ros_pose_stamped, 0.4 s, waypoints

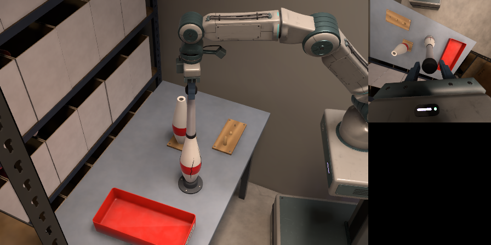R 656 105 499, 0 0 -100, -18 98 0, 50. Base. Camera 531 1066 1325, 11 -70 -71, -99 -15 -1
pose: {position: {x: 0.6564, y: 0.1046, z: 0.4993}, orientation: {x: 0.092, y: -0.996, z: -0.001, w: 0.001}}
gripper: {position: 0.0504}
base: {forward: 0.0000, left: 0.0000, turn_left: 0.000}

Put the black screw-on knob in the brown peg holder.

pose: {position: {x: 0.6565, y: 0.1041, z: 0.4993}, orientation: {x: 0.091, y: -0.996, z: 0.001, w: 0.000}}
gripper: {position: 0.0277}
base: {forward: 0.0001, left: 0.0000, turn_left: 0.000}
